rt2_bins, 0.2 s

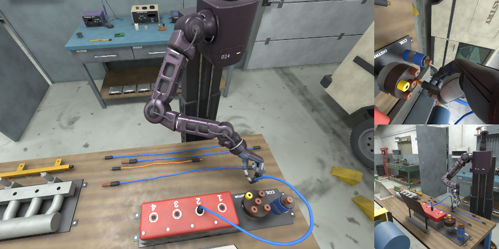R 523 -123 206, 76 -30 -58, 33 94 -4, 8, tips 13 28 104, 20 48 105, 5 49 103, -9 36 47, -18 35 43. Base. Camera 638 -438 803, -58 26 -77, 42 91 -1

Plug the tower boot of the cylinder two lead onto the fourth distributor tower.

0 149 122 123 127 109 111 255 128 128 128 128 128 128 128 128 128 128 128 128 128 128 128 128 128 128
